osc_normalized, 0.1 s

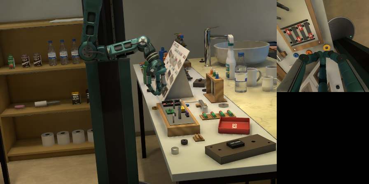R 129 228 909, 0 0 -100, -73 -68 0, 1, tips 0 -9 153, 8 5 153, -8 4 153. Base. Camera 1811 30 1373, -96 6 -26, 8 99 -7

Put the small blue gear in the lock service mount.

[0.000, 0.004, -0.003, 0.005, -0.005, 0.001, 1.00, 0.000, 0.003, -0.011, -0.009, -0.006, -0.013, 0.010, -0.005, -0.013, 0.000, 0.000, 0.000]
